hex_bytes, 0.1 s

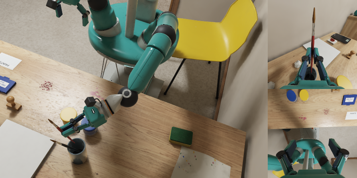R -176 580 741, 0 100 0, -93 0 37, 96. L -158 735 367, -85 27 -46, -47 0 88, 7. Camera 968, 7 80 60, 100 -9 0

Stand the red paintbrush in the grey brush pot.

8008008008008008000007367F980B800800800FFF
